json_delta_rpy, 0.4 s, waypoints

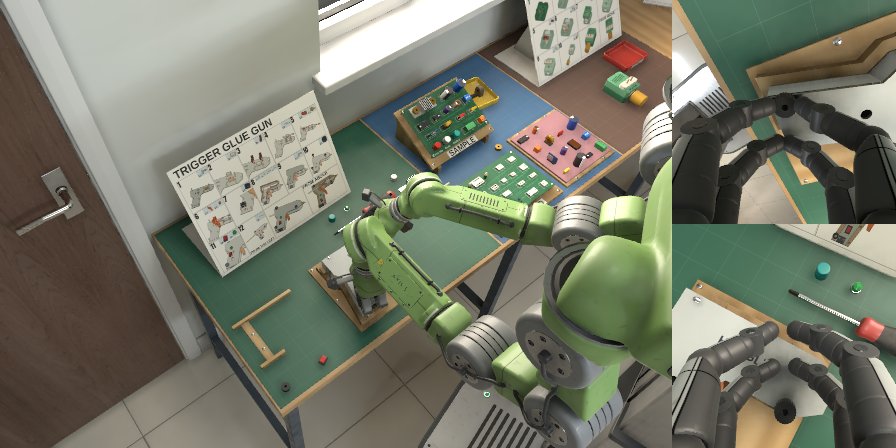R 574 -58 818, 52 13 -85, 25 -97 1, 6, tips 18 -11 147, 18 10 146, -18 11 146, -18 -11 146. L 457 83 811, -5 -6 -100, 81 -59 0, 14, tips 20 15 145, 18 -14 145, -18 -5 146, -18 6 146. Base. Camera 122 643 2009, 36 -46 -81, -80 -61 0

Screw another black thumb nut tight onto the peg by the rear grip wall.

{"right": {"position": {"x": -1.2, "y": -0.9, "z": -5.9}, "rotation": {"roll": -0.2, "pitch": 0.3, "yaw": 0.0}, "thumb": {"thumb_x": 0.0, "thumb_y": 0.3, "thumb_z": 0.4}, "index": {"index_x": 0.0, "index_y": 0.4, "index_z": 0.1}, "middle": {"middle_x": 0.0, "middle_y": 0.1, "middle_z": 1.0}, "ring": {"ring_x": 0.0, "ring_y": -2.1, "ring_z": 1.4}}, "left": {"position": {"x": 0.4, "y": 0.0, "z": 0.1}, "rotation": {"roll": 0.0, "pitch": 0.0, "yaw": -0.2}, "grip": 0.23, "thumb": {"thumb_x": -0.7, "thumb_y": 8.3, "thumb_z": 0.8}, "index": {"index_x": 0.0, "index_y": -8.5, "index_z": 0.8}, "middle": {"middle_x": 0.0, "middle_y": -11.4, "middle_z": 0.2}, "ring": {"ring_x": 0.0, "ring_y": 11.4, "ring_z": 0.3}}, "base": {"forward": 0.1, "left": 0.0, "turn_left": 0.0}}
